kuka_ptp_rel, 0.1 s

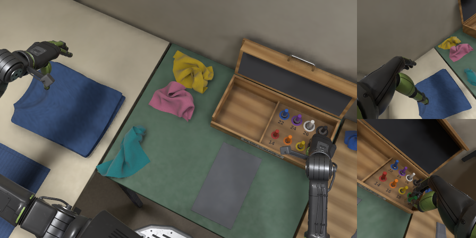R joints 54 45 -39 85 48 -75 22, 606 -319 963, 0 0 -100, 100 2 0, 5, tips 15 36 124, 24 54 125, 7 56 125, -10 43 57, -22 41 52. L joints 3 109 24 97 104 -77 15, 421 449 1226, 0 0 -100, -100 -1 0, 96, tips 15 12 123, 21 -106 124, 4 -106 125, -13 -107 122, -28 -104 102. Torso joints 432. Base. Camera 84 -174 2371, 29 19 -94, 45 -89 -4

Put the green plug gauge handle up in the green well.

R: PTP_REL {A1 0.78, A2 -1.02, A3 -0.14, A4 -3.51, A5 0.13, A6 1.41, A7 -2.09}
R: GRIP(0.0)
L: PTP_REL {A1 0.06, A2 -0.03, A3 -0.01, A4 0.04, A5 -0.02, A6 -0.04, A7 0.02}
